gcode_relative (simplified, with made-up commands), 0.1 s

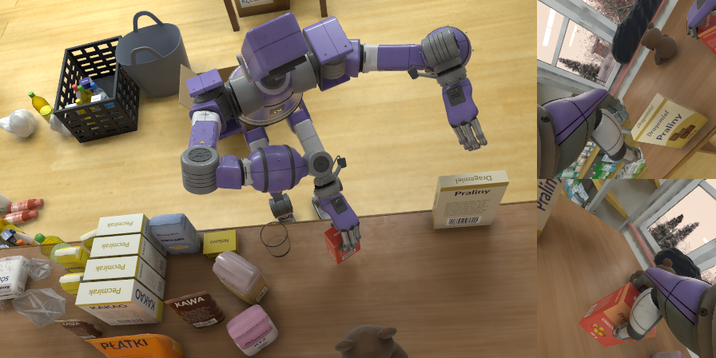R 571 1 138, 20 -22 -96, 95 27 14, 45, tips 15 12 124, 21 73 125, 4 72 125, -13 72 121. L 534 360 322, 29 35 -89, -89 44 -12, 59, tips 15 -10 125, 21 -84 125, 4 -83 125, -13 -84 121. Camera 1094 -155 1303, -56 2 -83, 33 92 -20

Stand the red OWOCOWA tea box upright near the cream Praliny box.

T1 G91 G1 X-6.9 Y14.1 Z-1.6 A0.0 B0.0 C-4.0 S30.5
T2 G91 G1 X0.0 Y0.0 Z0.0 A0.0 B0.0 C0.0 S59.3
